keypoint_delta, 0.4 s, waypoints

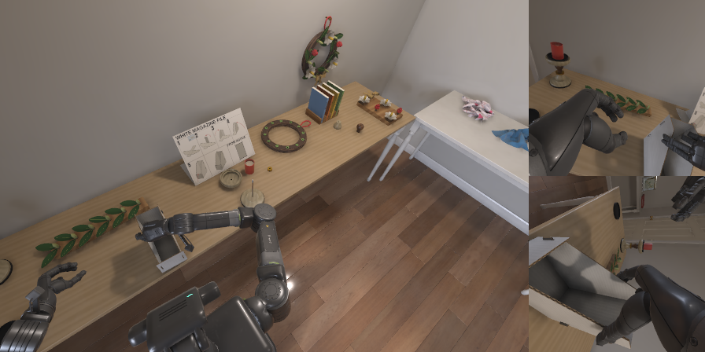R -412 965 474, -40 70 60, -83 0 -56, 96, tips 16 -13 123, 24 106 124, 6 106 125, -10 40 66, -21 39 60. L -568 846 264, 34 62 71, 90 0 -43, 24, tips 15 -27 124, 24 -66 126, 7 -67 126, -10 -40 66, -21 -39 59. Base. Camera 1961, 3 78 62, 100 -4 0

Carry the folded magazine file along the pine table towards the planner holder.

R499502501501500500500500500t499502501i500500500m500499500r500500500l500500500 L500500500504500498496500502t500500500i499500500m500500500r500500500l500500500 B500500500
